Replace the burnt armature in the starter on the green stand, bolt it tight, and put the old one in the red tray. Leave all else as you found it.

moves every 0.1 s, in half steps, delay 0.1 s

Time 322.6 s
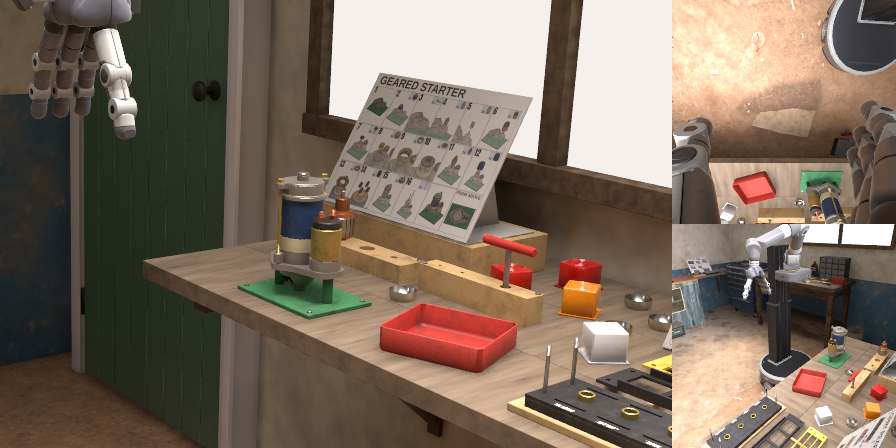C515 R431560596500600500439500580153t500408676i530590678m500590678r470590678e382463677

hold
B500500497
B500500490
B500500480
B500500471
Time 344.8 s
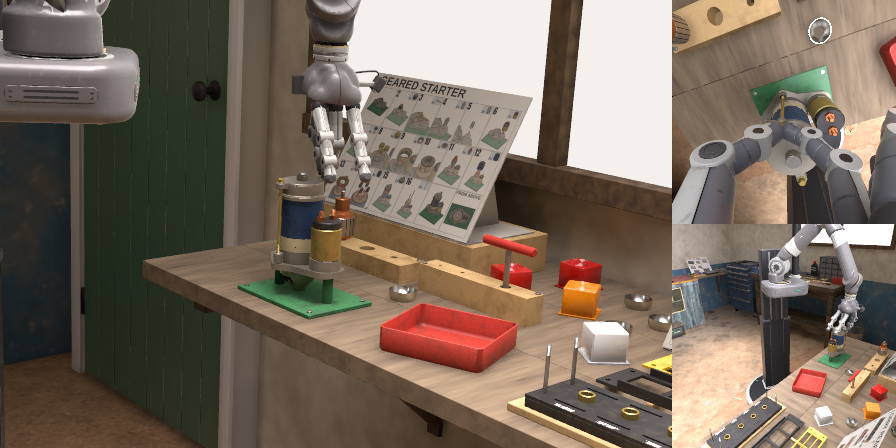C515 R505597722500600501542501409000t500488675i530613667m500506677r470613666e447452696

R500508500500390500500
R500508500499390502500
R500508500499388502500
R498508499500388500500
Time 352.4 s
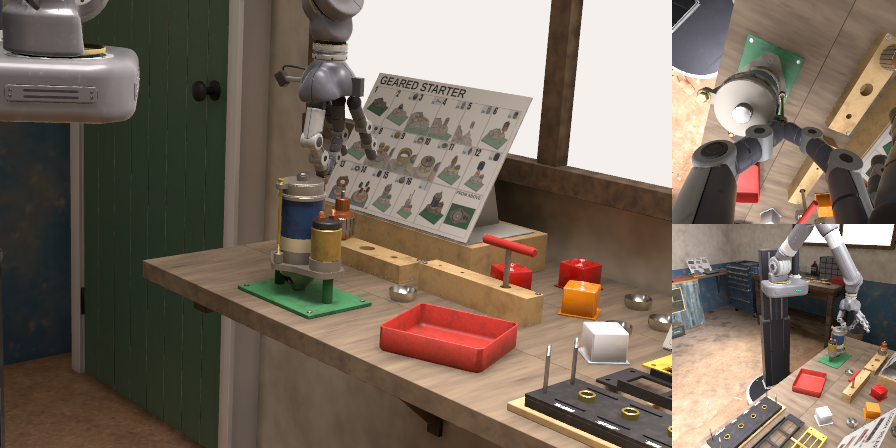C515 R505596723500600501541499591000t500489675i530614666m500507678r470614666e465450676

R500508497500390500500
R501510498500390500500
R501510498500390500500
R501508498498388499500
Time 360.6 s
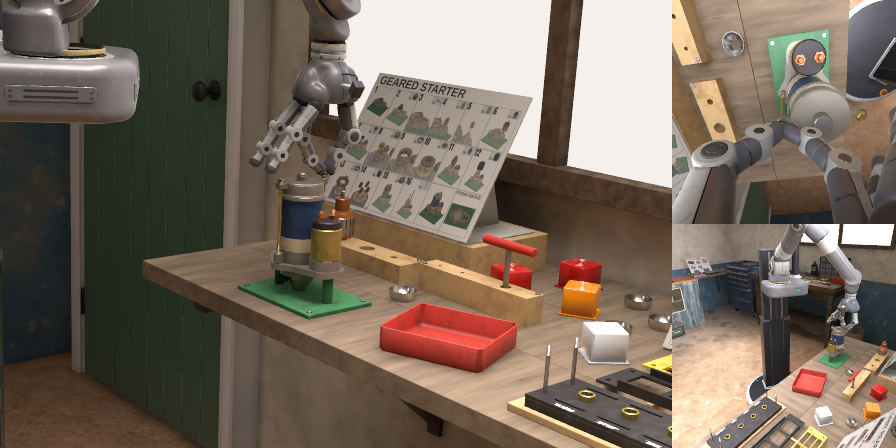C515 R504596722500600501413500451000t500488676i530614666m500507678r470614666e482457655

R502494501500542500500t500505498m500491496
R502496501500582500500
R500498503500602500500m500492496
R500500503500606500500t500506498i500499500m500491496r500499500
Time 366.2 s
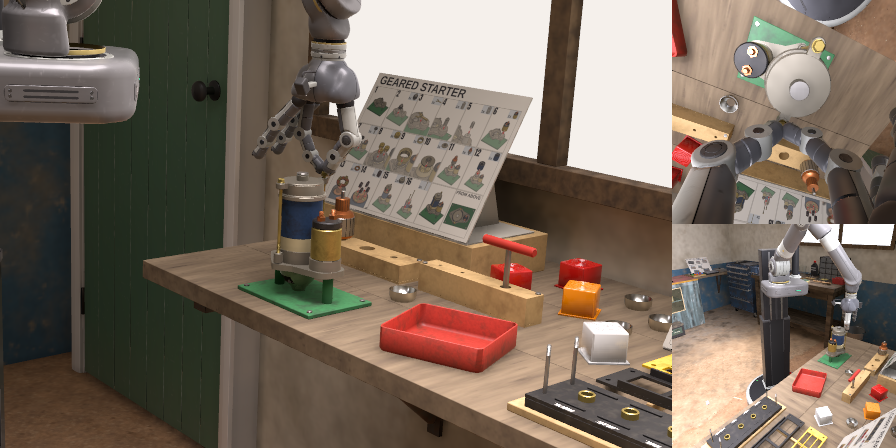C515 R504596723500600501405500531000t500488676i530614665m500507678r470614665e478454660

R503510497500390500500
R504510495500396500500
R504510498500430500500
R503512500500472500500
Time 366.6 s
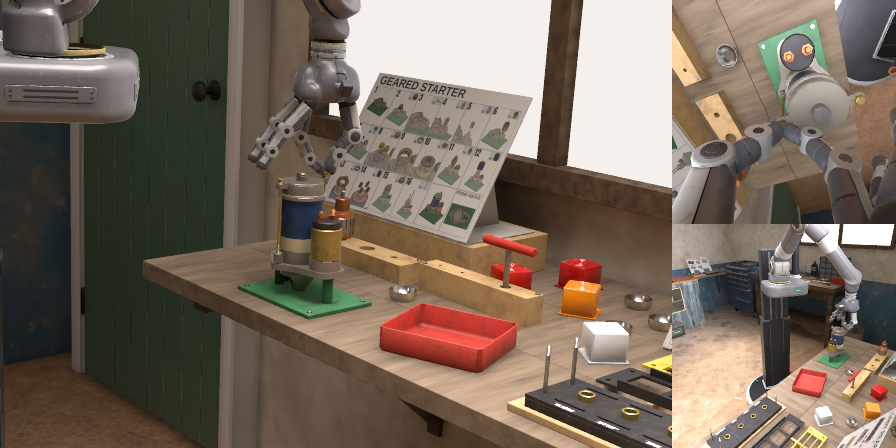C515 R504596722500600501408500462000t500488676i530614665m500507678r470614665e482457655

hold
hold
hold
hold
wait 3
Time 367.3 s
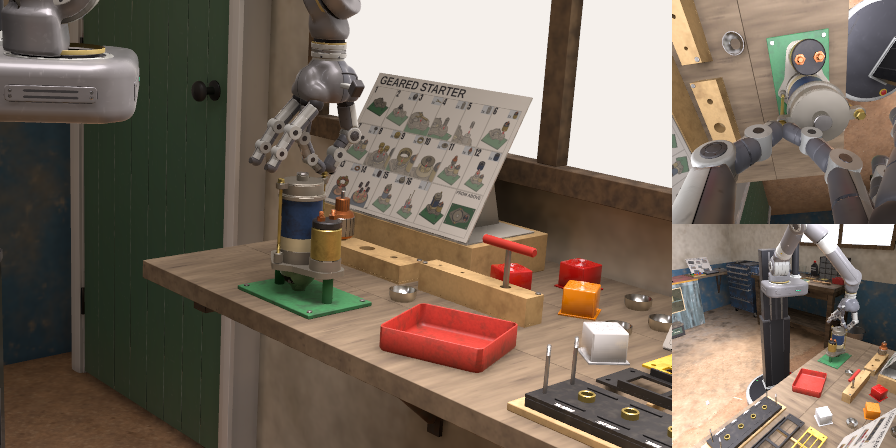C515 R504596722500600501413500451000t500488676i530614665m500507678r470614665e483457655

R503502500
R503494500500506500500
R503494500500542500500t500506498m500491497
R502496501500582500500m500491496
R500498503500602500500t500507497i500499501m500490495r500499501
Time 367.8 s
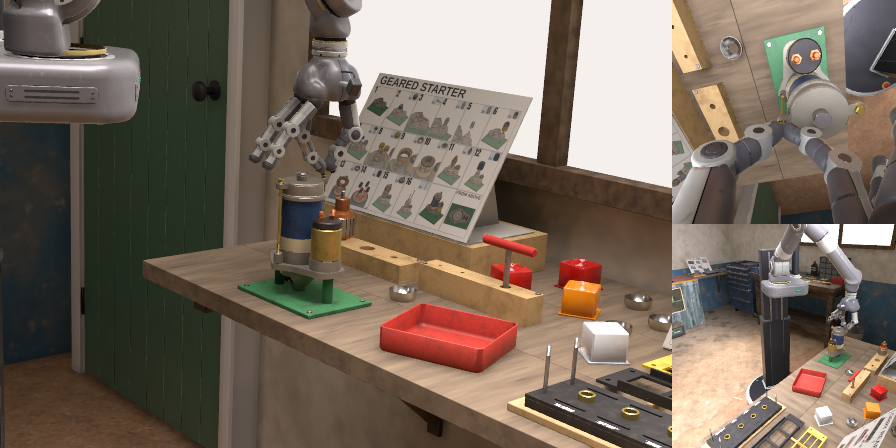C515 R504595722500600501404500473000t500488676i530614665m500507678r470614665e480455656

R500500503500606500500i500497502m500489495r500497502
R500500503500606500500t500508497i500496503m500488495r500496503
R502498501500608500500t500509497i500495503m500486494r500495503
R503500500500608500500t500509496i500496503m500485493r500496503
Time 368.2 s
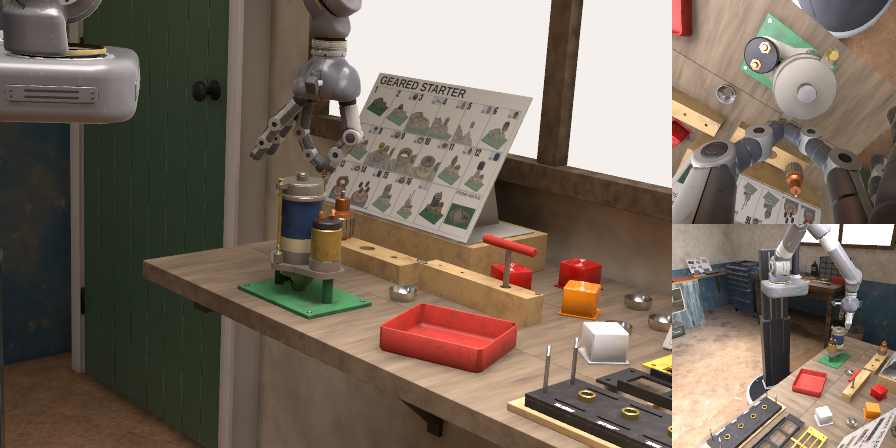C515 R504595722500600501410500543000t500488676i530612667m500507678r470612667e476453661

R503500500500608500500t500508497i500492505m500487494r500492505
R502500501502608501500t500502499i500492505m500495498r500492505
R500500500502606501500i500496502m500497498r500495503
R501500498500606500500t500501499i500502499r500502499
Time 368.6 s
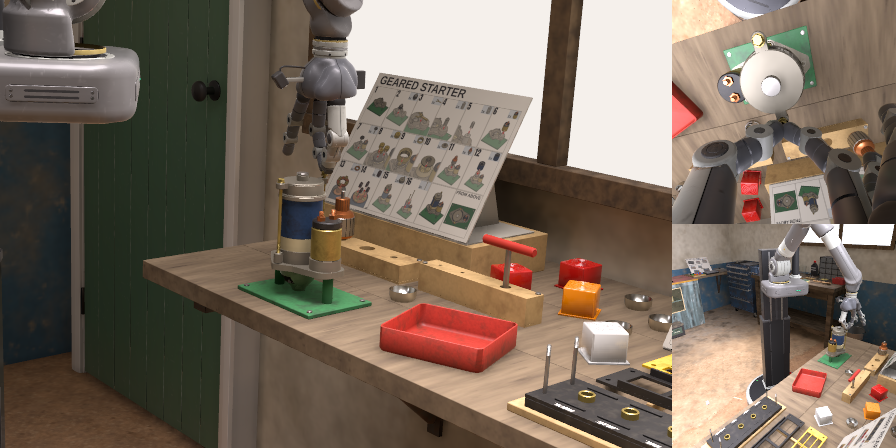C515 R505595723500600501482499598000t500488676i530603672m500507678r470603672e470450669

R501498498499608502500i500505497r500505497
R500500500500608503500i500505497r500506496
R501500498500606500500i500504497
R501500498500606500500i500503498r500503498
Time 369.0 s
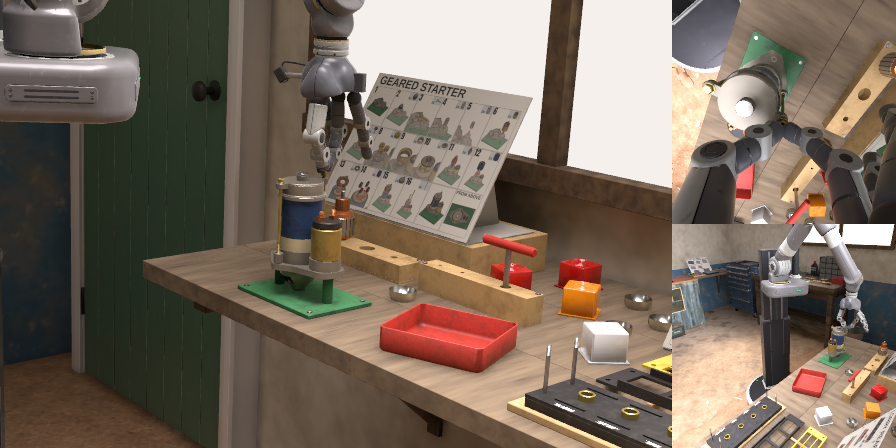C515 R505595723500600501553500585000t500488676i530607670m500507678r470607670e466449673

R500500500500608500500
R501500498500608500500t500502499
R501500498500606500500
R500500497500606500500
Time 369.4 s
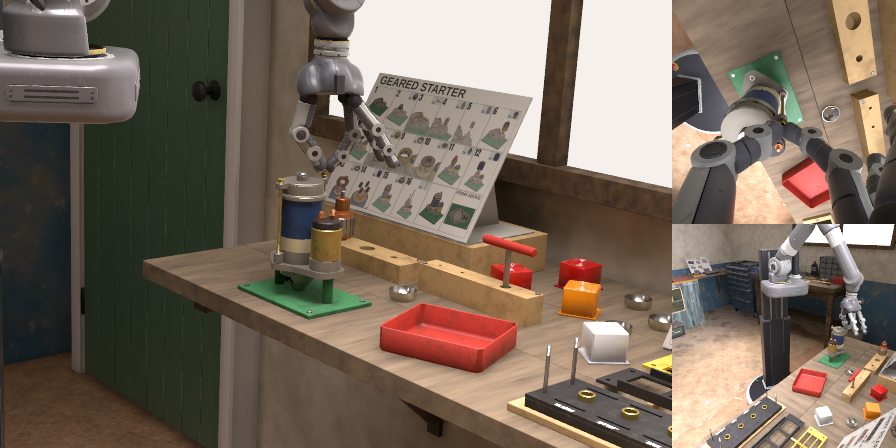C515 R505595722500600500600500507000t500488676i530610668m500507678r470610668e459448681

R500500497500606500500
R498500499500606500500
R498500499500608500500
R498500499500608500500m500497499
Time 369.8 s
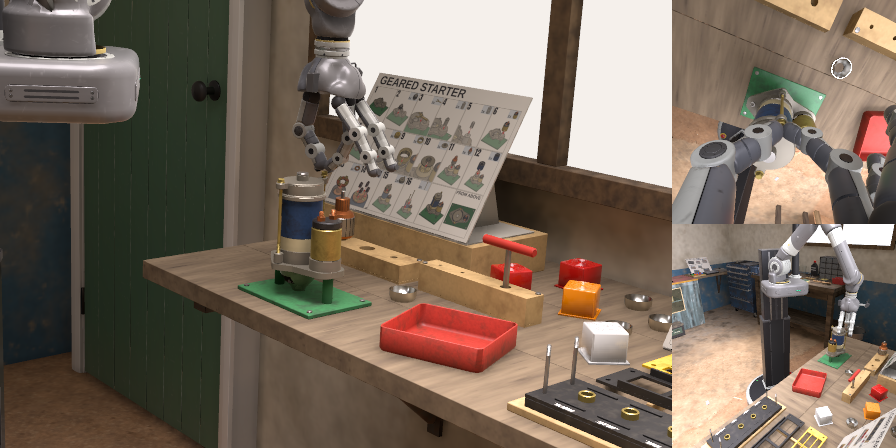C515 R505595722500600500579500439000t500487676i530610668m500507678r470610668e454449686

R497500497500608500500t500501499
R497500497500606500500
R497500500500606500500m500497498
R499500502500608500500t500502499
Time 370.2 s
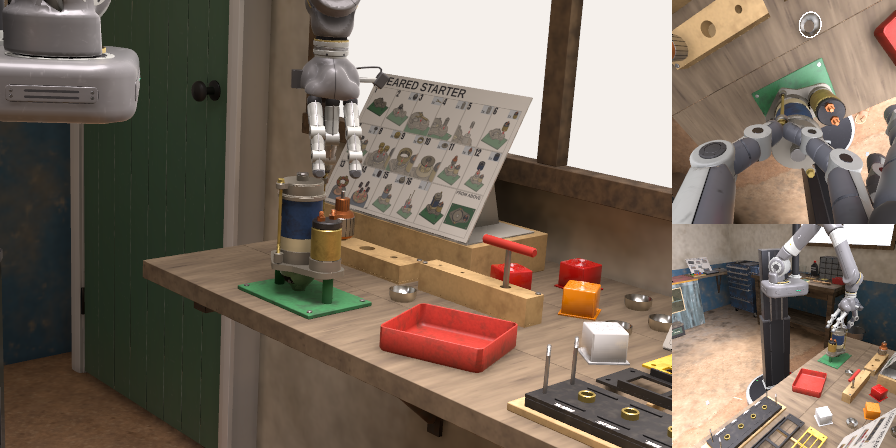C515 R505595722500600501497501400000t500487675i530610668m500507678r470610668e445451695

R497502500500602500500
R498510499500564500500m500497499
R500516500500516500500
R504512498500460500500m500496499
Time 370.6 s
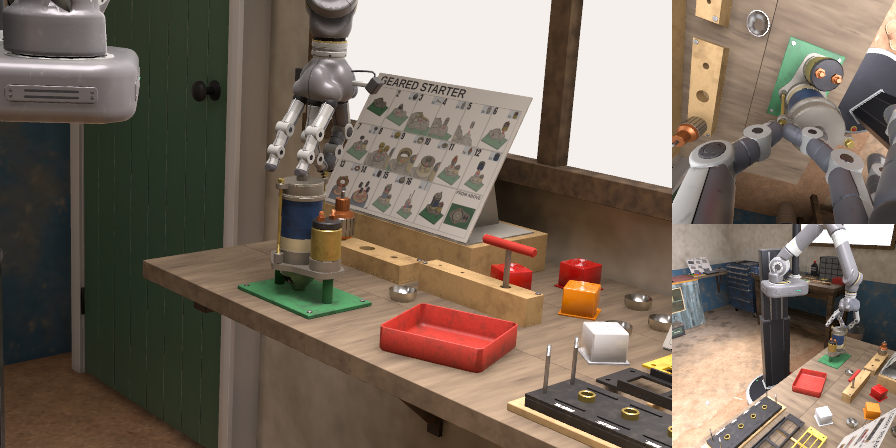C515 R504596722500600501441501419000t500487675i530610668m500507677r470610668e442453700

R504508498498414499500t500504499i500502499m500493498r500502499
R503508500498394499500i500503498r500503498
R503508500500388500500m500493498r500503498
R503508500500388500500t500504499i500502499m500492498
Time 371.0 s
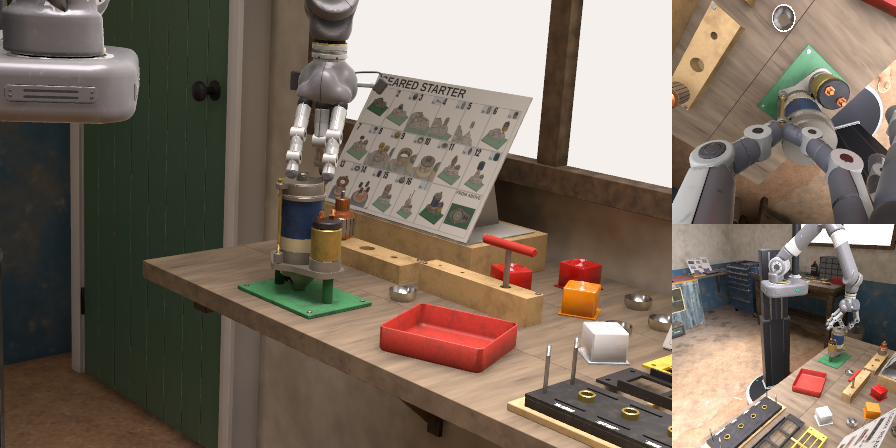C515 R505596722500600500499500400000t500488675i530612667m500507677r470612667e448451694

R503508500500388500500
R502508501500388500500t500505499i500501499r500501499
R502508501500390500500m500493498
R500510503500390500500
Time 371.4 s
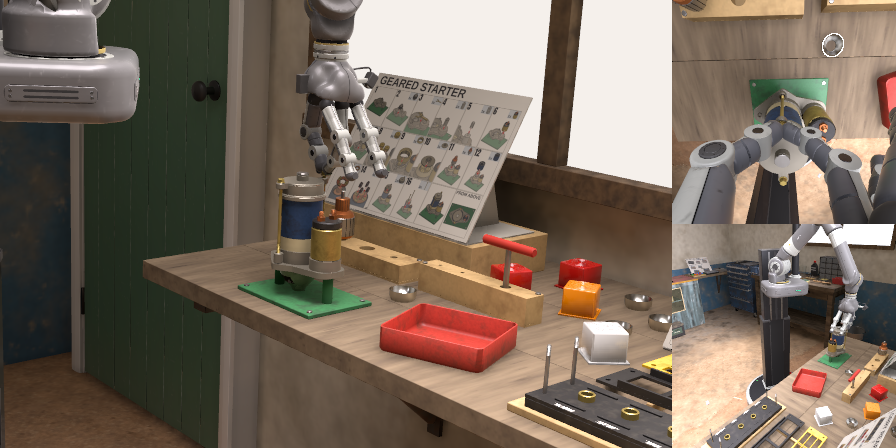C515 R505596722500600501574500433000t500488675i530613666m500506678r470613666e455449687

R499510502500388500500
R500510500500388500500
R499510502500390500500
R499510502498390499500
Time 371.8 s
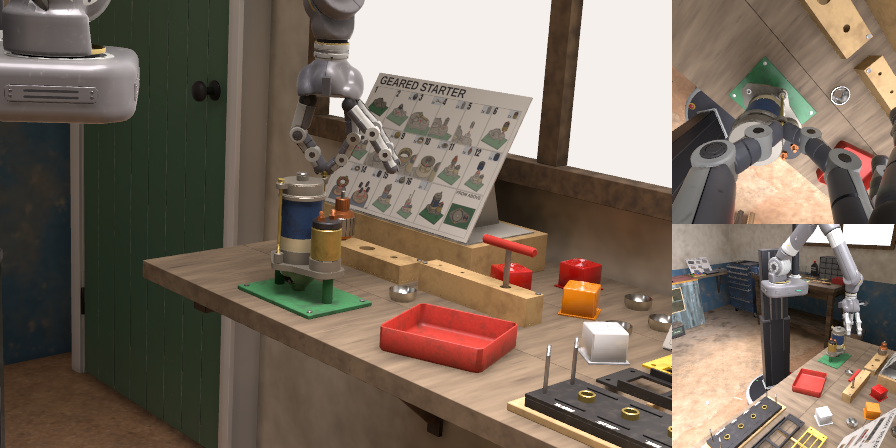C515 R505596722500600501599500510000t500488675i530614665m500506678r470614665e461449680

R498510499498388499500
R498510499500388500500
R498510499500390500500
R498510499500390500500
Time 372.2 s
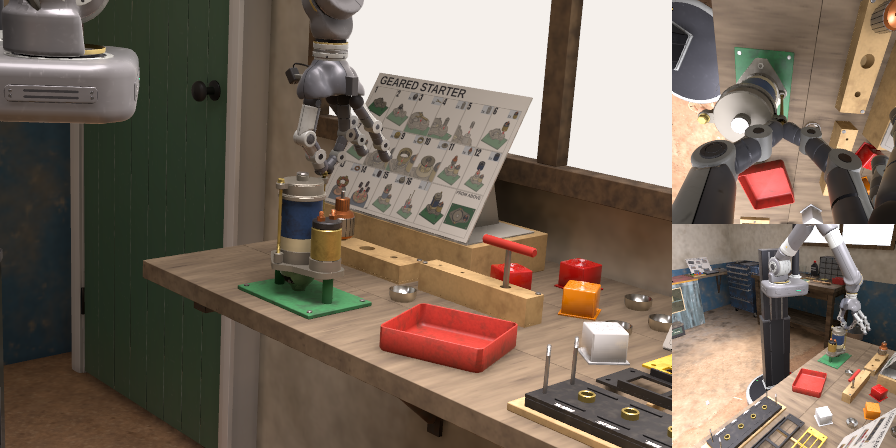C515 R505596723501600501567499574000t500488675i530614665m500506678r470614665e465449675

R498510499500390500500
R500510497498388499500
R500510497498388499500
R500510497500390500500
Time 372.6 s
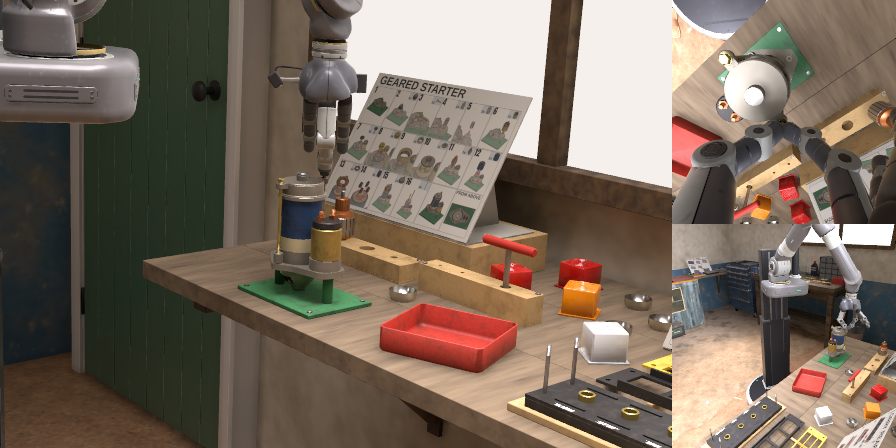C515 R504596723501600501489499599000t500488675i530614665m500507678r470614665e470451669

R500510497500390500500
R501510496498390499500
R503510497498390499500
R501510498500390500500
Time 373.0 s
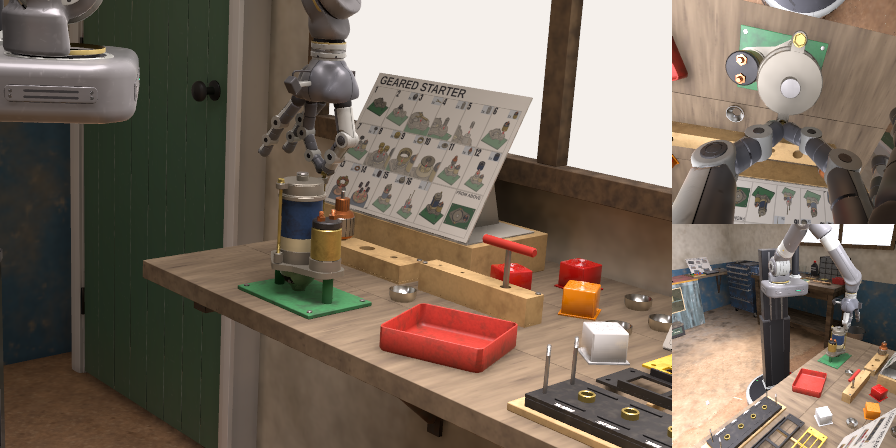C515 R504596723500600501414500550000t500488675i530614665m500507678r470614665e477454661

R503510497500390500500
R503510497500390500500
R501510498498396499500
R503510500500430500500
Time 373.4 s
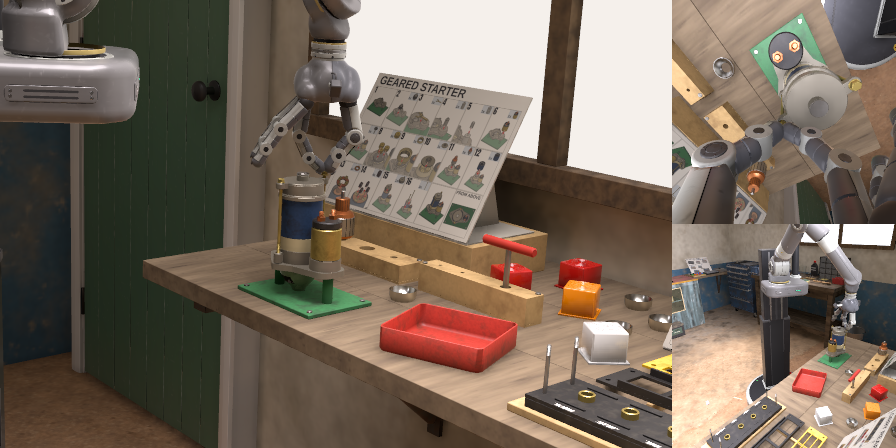C515 R504596722500600501402500480000t500488675i530614665m500507678r470614665e481456656

R502510501500472500500
hold
hold
R502492501
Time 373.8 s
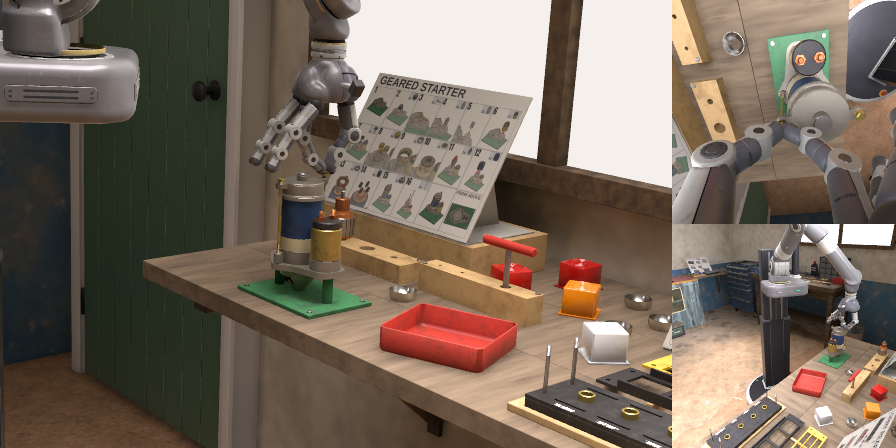C515 R504596722500600500413500451000t500488675i530614665m500507678r470614665e483458654

R500476500500504500500m500492497
R497478497500532500500t500502499i500503498m500497498r500503498
R492490494500564500500t500497500i500507495m500505499r500508494
R492500491500584500500t500493500i500510493m500510500r500510493
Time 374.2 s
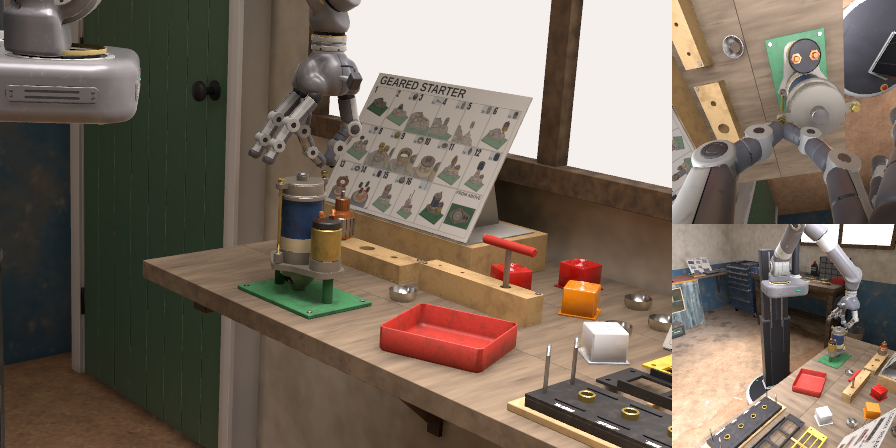C515 R504592722500600500408500461000t500488676i530614665m500507678r470614665e481455654

R492502491502594501500t500493500i500508493m500509500r500508493
R491500489502602501500i500504496
R488500490500606500500i500502498r500502498
R489500491500606500500i500505496
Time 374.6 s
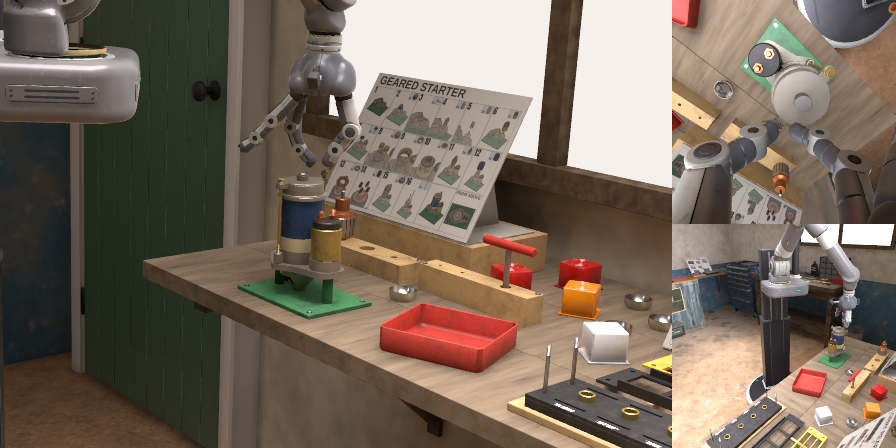C515 R501593719500600501409500541012t500482676i530621661m500516678r470624657e474450659

R488500490499604502500i500505496
R489500488500604503500i500503497
R491500489500606500500
R488502490500606500500
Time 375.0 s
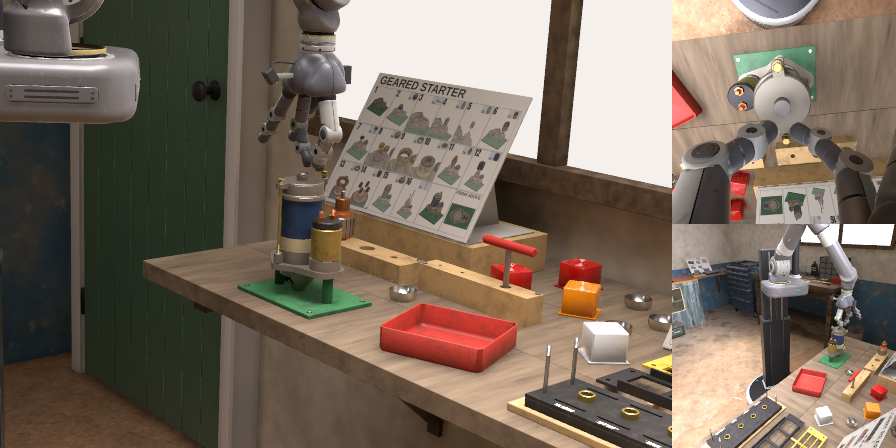C515 R499593718500600501458499591013t500481676i530625657m500517678r470625656e469447662

R486500491500604500500i500503497
R488500490502604501500
R489500488502606501500
R488502490499606502500
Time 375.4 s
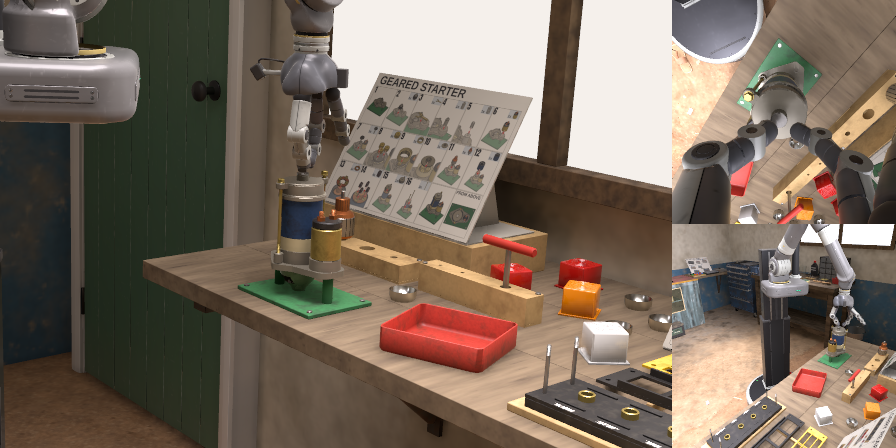C515 R496593715500600501547499588013t500481676i530622659m500517678r470625657e460443669

R486502491499604502500
R488500490500604500500
R489500488500604500500
R488502490502606501500
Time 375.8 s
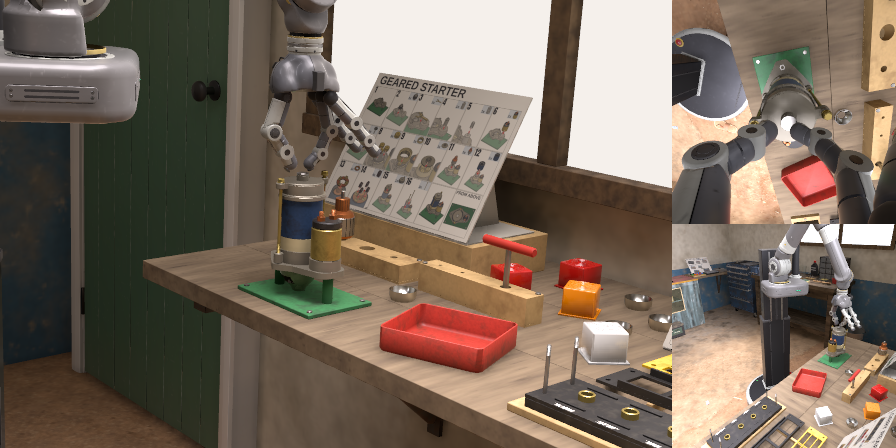C515 R494593713500600501597500526013t500481676i530622659m500517678r470625657e454442674

R488502490502606501500
R489500491500604500500
R488500490499604502500
R488502490499604502500
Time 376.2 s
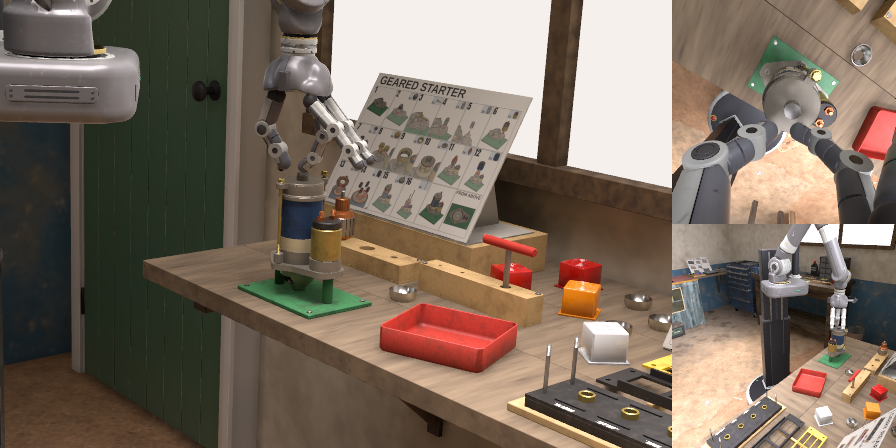C515 R491593711500600501590500455013t500481676i530622659m500517678r470625657e449441677

R489502491500604500500t500503500i500502498m500496500
R488500490500604500500t500505500m500495500
R488500490500604500500m500495500
R489502488500604500500t500505500i500503497m500495500
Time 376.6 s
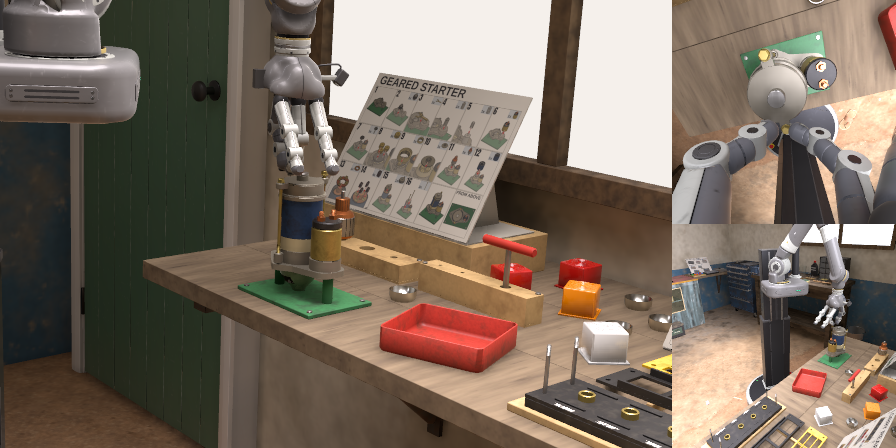C515 R488593709500600501528501404009t500483676i530622660m500514678r470625657e442441682

R491502489500602500500t500505500m500495500
R492506494499586502500t500505500m500495500
R494510498499566502500t500505500
R498510499500538500500t500504498i500503497m500493497r500499502
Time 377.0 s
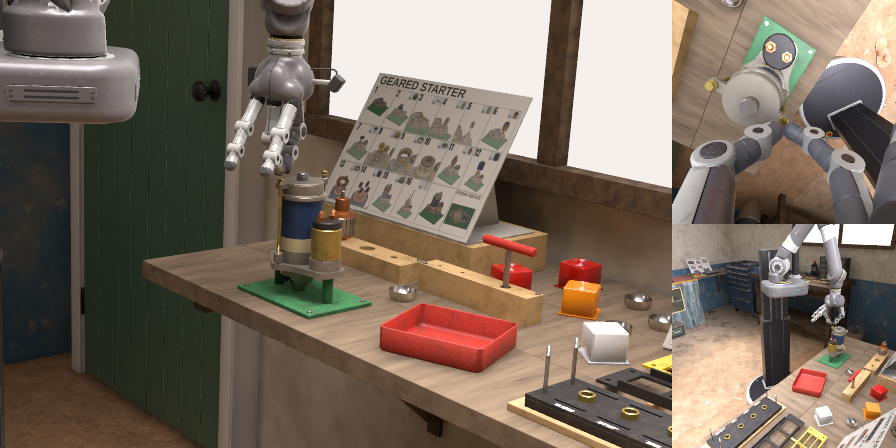C515 R486594707500600501449500414000t500488676i530621660m500509679r470625657e436442689

R500508500t500506498i500498502m500490496r500493506
R501512498t500503498i500496503m500493497
R501518498t500503499r500493506
R500514500m500494498
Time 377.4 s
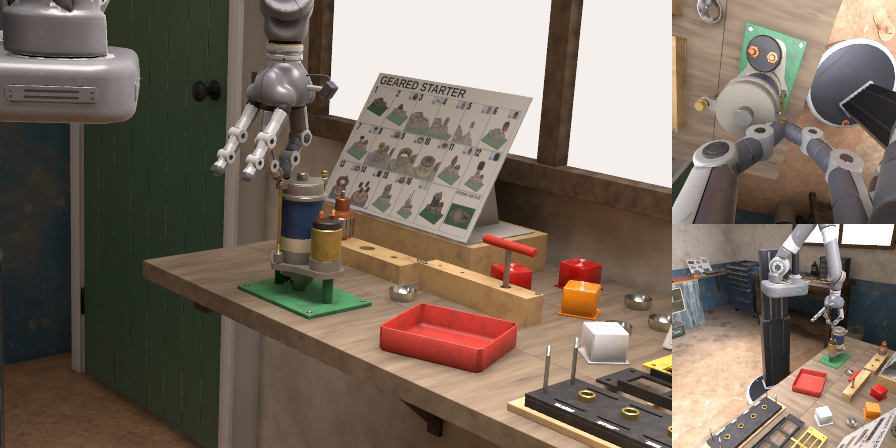C515 R486596707500600501440501420000t500489676i530619662m500508678r470617663e436443690

Rt500504499i500498502m500491497
Ri500497502r500504497
Ri500498501
R498510499499494502500i500501499
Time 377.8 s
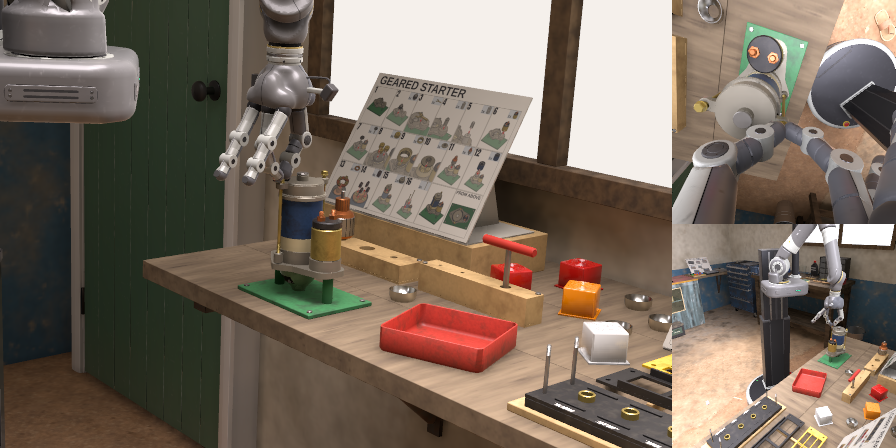C515 R486597707500600501440501420000t500490675i530616665m500508678r470615665e437444691

R500510500497458500500i500500499e522500490
R500510500498414499500e533496476
R501510498500394500500
R501510498500390500500
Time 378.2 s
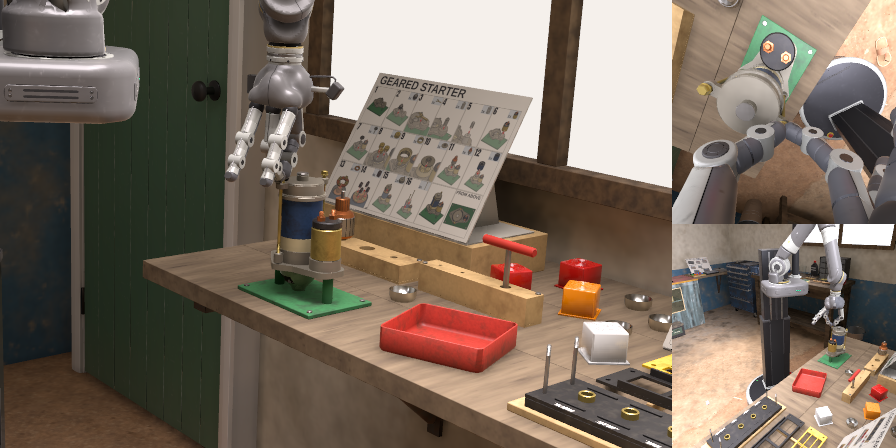C515 R486597707501600501479501402000t500491675i530614665m500508678r470618663e441442686

R500510500500390500500
R500510500497390500500
R500510500497390500500
R500510500500390500500
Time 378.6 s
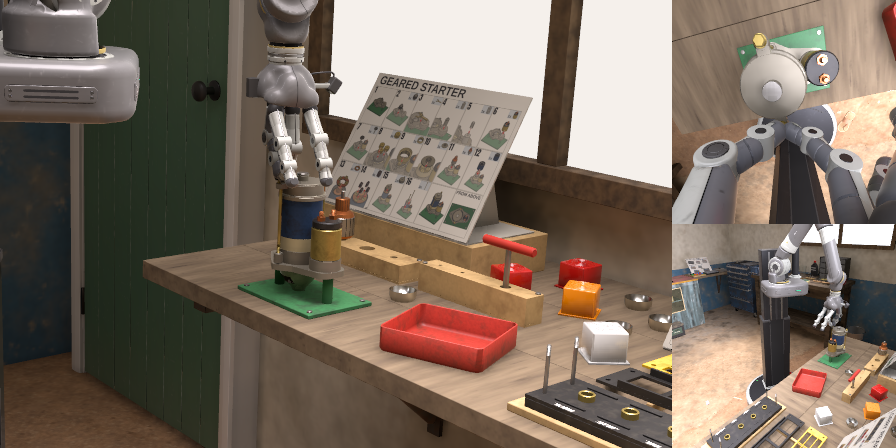C515 R487597707500600500559500419000t500491675i530614665m500508678r470618663e447441680

R500510500500390500500
R500510500500390500500
R500510500500390500500
R500510500498390499500
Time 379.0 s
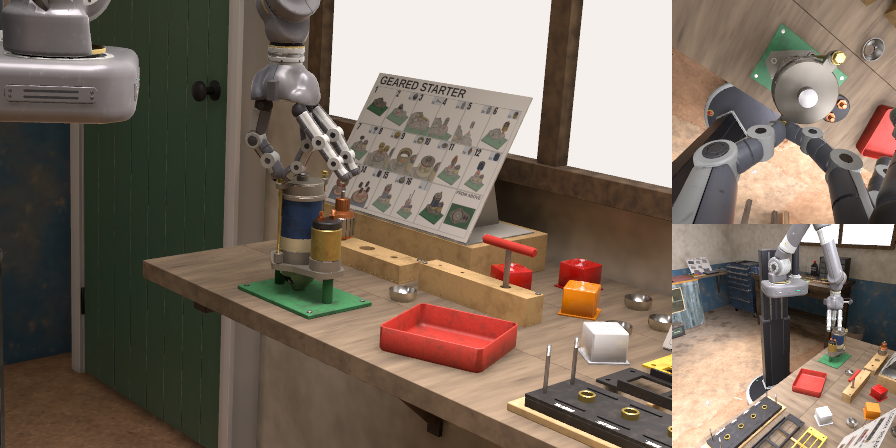C515 R487597707500600501598500479000t500491675i530614665m500508679r470618663e452441675

R500510500498390499500
R500510500500390500500
R498510499500390500500
R498510499500390500500
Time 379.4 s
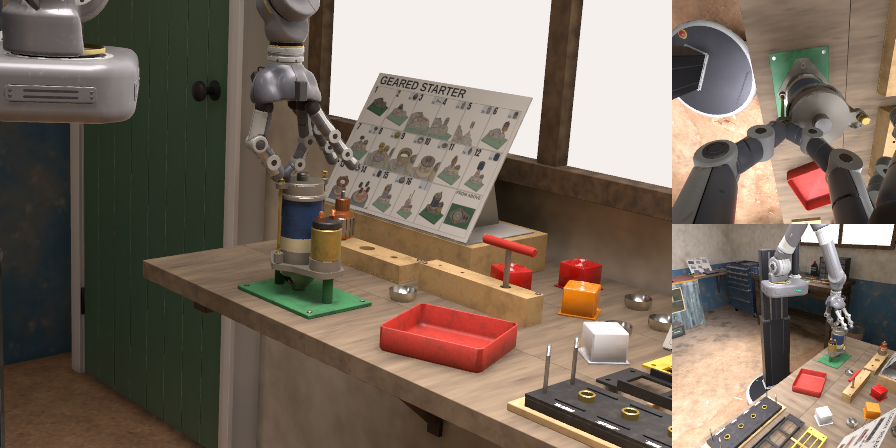C515 R487597707500600501574499567000t500491675i530614665m500508679r470618663e458441667

R500510500498390499500
R500510500498390499500
R498510499500390500500
R500510497500390500500
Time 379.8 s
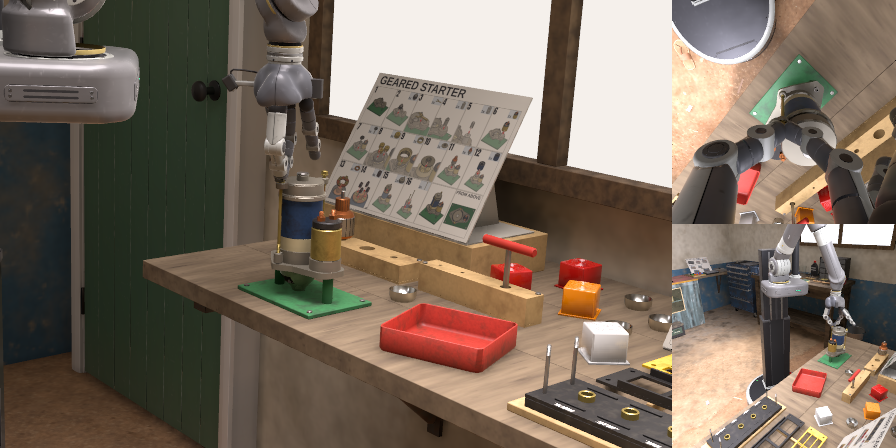C515 R486597708501600501510499599000t500491675i530614665m500508679r470618663e462442663

R501510498500390500500
R500510500500390500500
R501510498500392500500
R501510498498390499500
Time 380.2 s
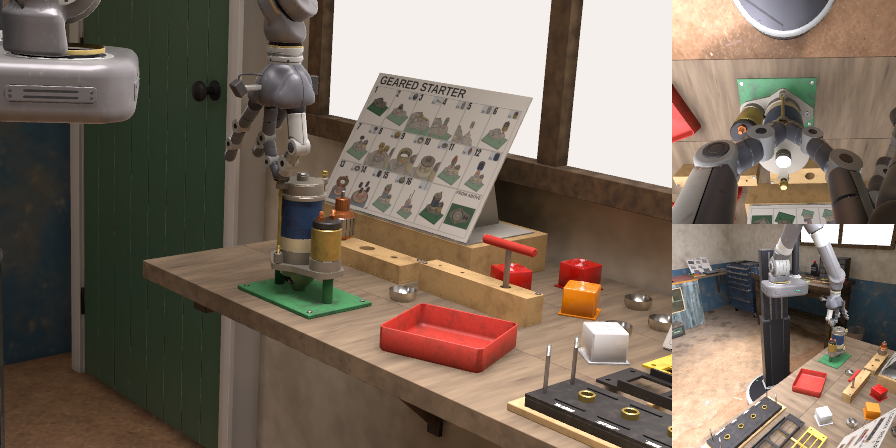C515 R486597707500600501426499567000t500491675i530614665m500508679r470618663e469445655

R500510500498390499500
R501510498500390500500
R501510498500392500500
R501510498500398500500
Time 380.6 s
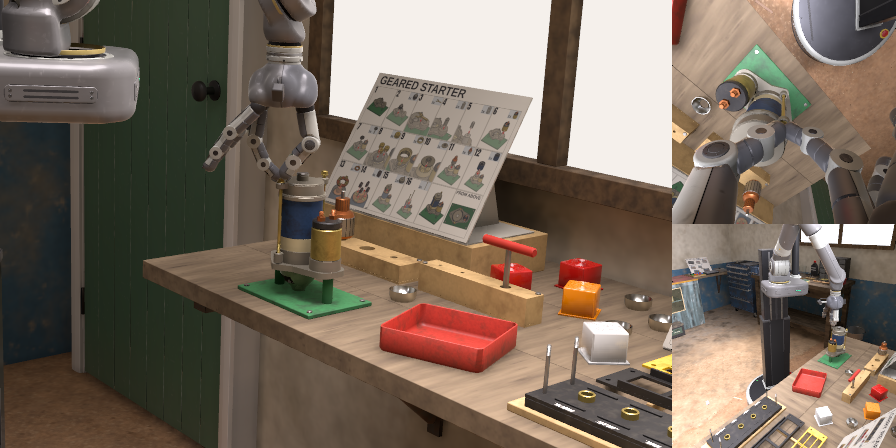C515 R486597707500600501401500490000t500491675i530614665m500508679r470618663e474448649

R500510500500432500500
R500510500500474500500
hold
R500510500500498500500
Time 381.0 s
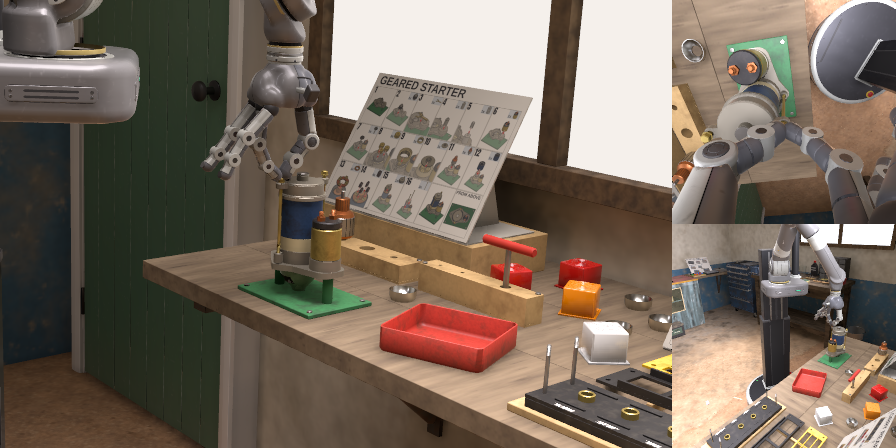C515 R486597707500600501413501451000t500491675i530614665m500508679r470618663e476449647

hold
R500504500
R500496500499502502500
R502494501499534502500m500491496
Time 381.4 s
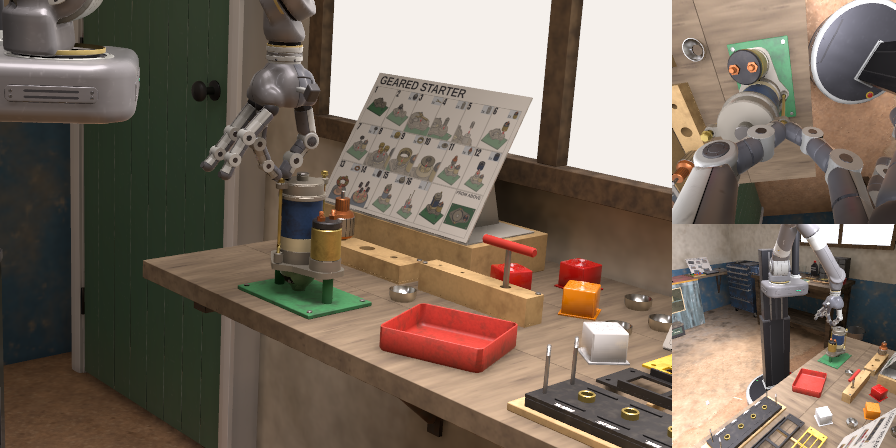C515 R486596707500600501413501451000t500491675i530614665m500508679r470618663e476449647

R502496501500576500500
R500498500500600500500i500500501
R499500502500608500500t500505498m500489495
R502500501500608500500t500506498i500498502m500488495r500499500
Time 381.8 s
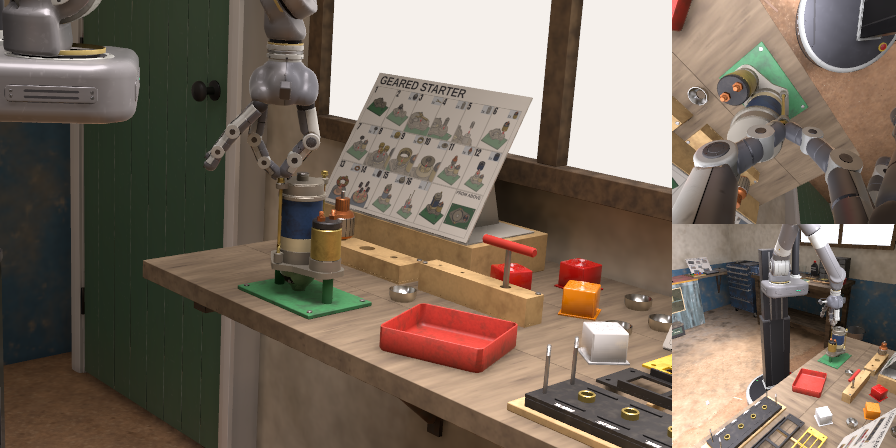C515 R486596707500600500402500520000t500490675i530615665m500509679r470618663e471446652

R500500500502608501500t500506497i500496503m500487494r500499501
R500500500502608501500t500507497i500496503m500486493r500498501
R500500500500608500500t500508497i500495503m500484493r500495504
R502500501500606500500t500504498i500492505m500489495r500492506
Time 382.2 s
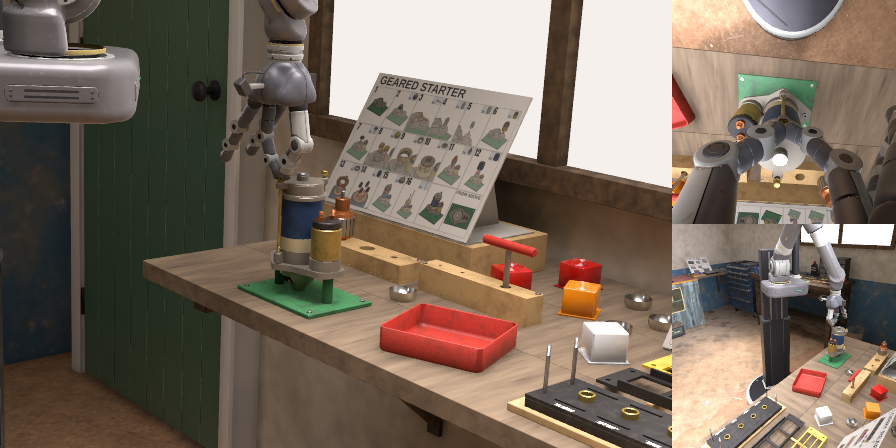C515 R486596707500600501449500586000t500491675i530610668m500508679r470614666e466443658

R502500501500606503500t500501499i500494503m500495497r500498501
R501500498500606503500i500497501r500503498
R501500498500606500500t500501499i500502499r500505496
R500500500500608500500i500504498m500495498r500507495
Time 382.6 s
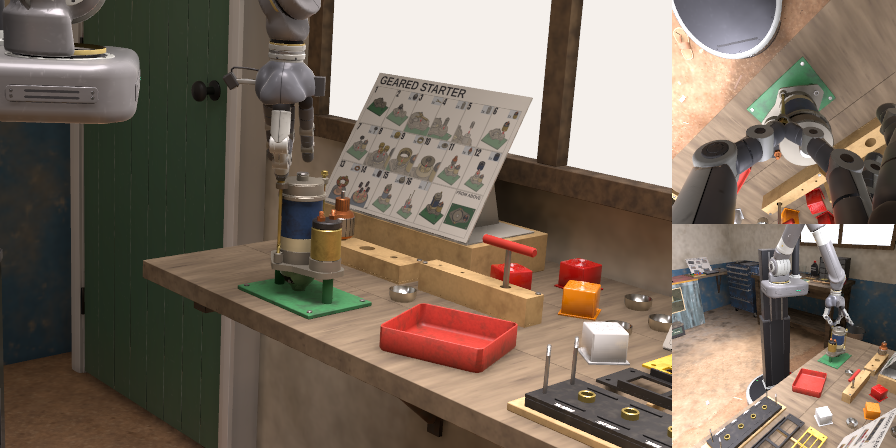C515 R487596707500600501530499596000t500490675i530605671m500509678r470611669e461442664

R498500499500608500500t500501499i500504498
R501500498500606500500i500502498r500505496
R501498498502606501500i500502499
R500498500502608501500i500502499
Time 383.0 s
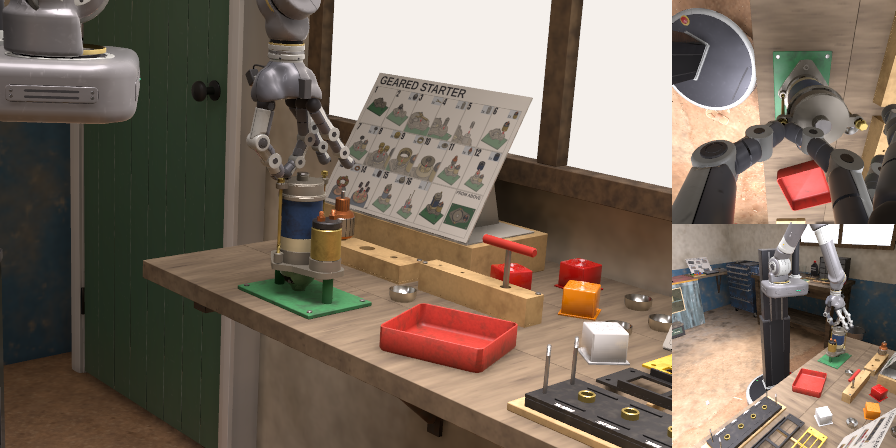C515 R487596707500600501586499551000t500489675i530608669m500509678r470614666e457441668

R498500499499606502500
R498502499499606502500t500501500r500504497
R500502500500606500500m500496498
R498500499500608500500
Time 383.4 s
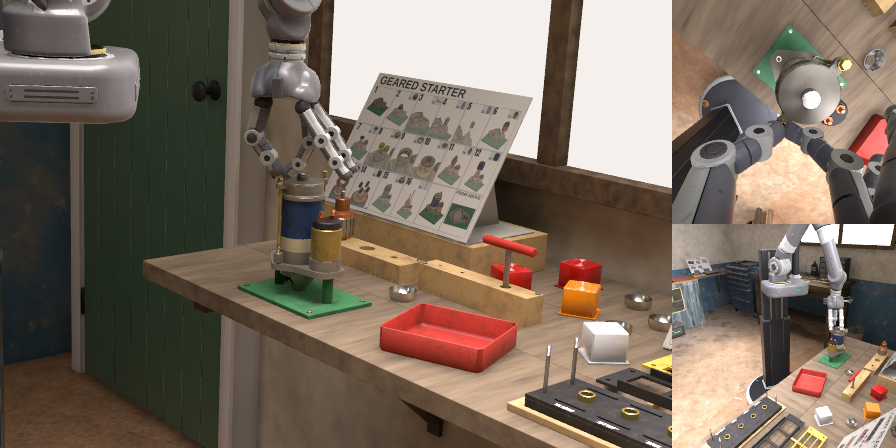C515 R487596707500600501595500470000t500489675i530610668m500509678r470613667e451440674

R498500499500608500500
R498500499500606500500e479502522
R500500500500606500500
R500500500500606500500
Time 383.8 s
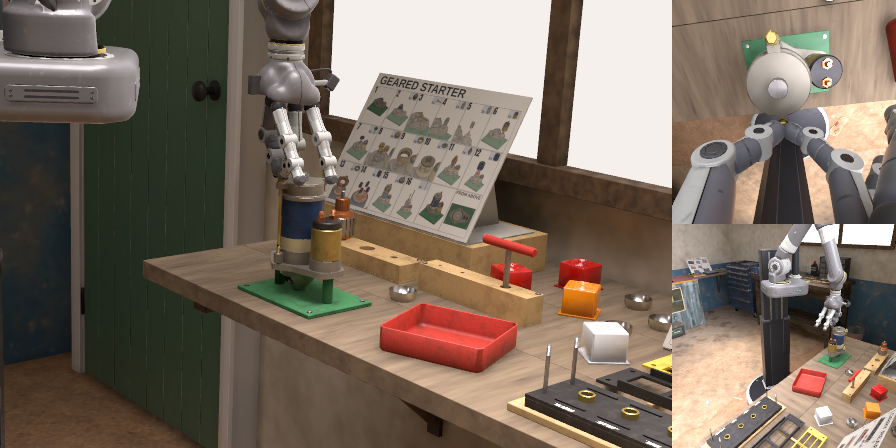C515 R487596707500600501542501409000t500489675i530610668m500509678r470615665e446441679

R498500499500606500500
R498500499500608500500
R500500500500606500500
R500506500500574500500t500501499
